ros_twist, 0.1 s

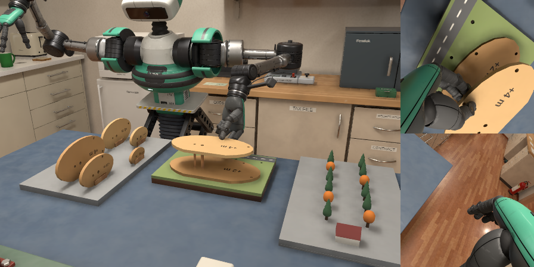R 431 -392 323, 0 -1 -100, 100 0 0, 96, tips 15 -12 123, 21 106 124, 4 106 125, -13 107 122, -28 104 102. L 506 402 106, 92 -27 -28, 23 -19 95, 2, tips 18 -47 122, 22 -65 127, 3 -63 126, -10 -40 66, -21 -39 60. Base. Camera 1371 673 453, -87 -34 -35, -36 93 -2

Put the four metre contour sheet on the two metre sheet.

right_twist: {linear: {x: 0.000, y: 0.000, z: 0.000}, angular: {x: 0.00, y: 0.00, z: 0.00}}
right_gripper: {position: 0.096}
right_thumb: {thumb_x: 0.000, thumb_y: 0.000, thumb_z: 0.000}
right_index: {index_x: 0.000, index_y: 0.000, index_z: 0.000}
right_middle: {middle_x: 0.000, middle_y: 0.000, middle_z: 0.000}
right_ring: {ring_x: 0.000, ring_y: 0.000, ring_z: 0.000}
right_little: {little_x: 0.000, little_y: 0.000, little_z: 0.000}
left_twist: {linear: {x: -0.001, y: 0.002, z: -0.009}, angular: {x: 0.00, y: 0.00, z: 0.00}}
left_gripper: {position: 0.000}
left_thumb: {thumb_x: 0.000, thumb_y: 0.000, thumb_z: 0.000}
left_index: {index_x: 0.000, index_y: 0.000, index_z: 0.000}
left_middle: {middle_x: 0.000, middle_y: 0.000, middle_z: 0.000}
left_ring: {ring_x: 0.000, ring_y: 0.000, ring_z: 0.000}
left_little: {little_x: 0.000, little_y: 0.000, little_z: 0.000}
cmd_vel: {linear: {x: 0.000, y: 0.000}, angular: {z: 0.00}}
